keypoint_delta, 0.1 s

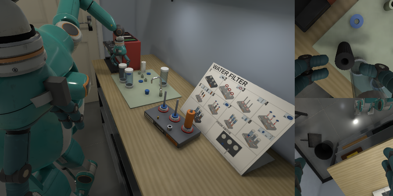R -132 221 163, 0 100 0, 4 0 100, 126, tips 0 -75 146, 12 74 147, -12 74 147. L -163 476 1091, 1 100 0, 94 -1 -35, 45, tips 0 31 129, 12 -30 131, -12 -31 131. Base. Camera 571, 3 56 83, 100 -5 0

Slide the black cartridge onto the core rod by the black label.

R500500500 L500505500497499502505499499t500500500i500500500m500500500 B500500500
